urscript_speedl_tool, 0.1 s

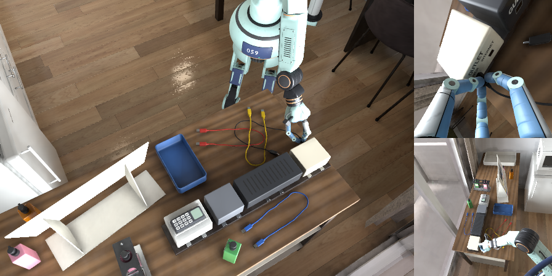R 371 1135 674, 29 78 -56, -37 63 68, 7, tips 0 -6 141, 13 4 145, -13 5 145. Base. Camera 1190, 0 86 51, 100 0 0

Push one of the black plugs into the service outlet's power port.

speedl(in_tool([0.003, 0.024, -0.042, 0.00, 0.00, 0.00]), a=5)
rq_move(243)
set_thumb([0.000, -0.012, -0.001])
set_index([0.032, 0.012, 0.015])
set_middle([-0.031, 0.017, 0.015])
set_base([0.000, 0.000, 0.00])
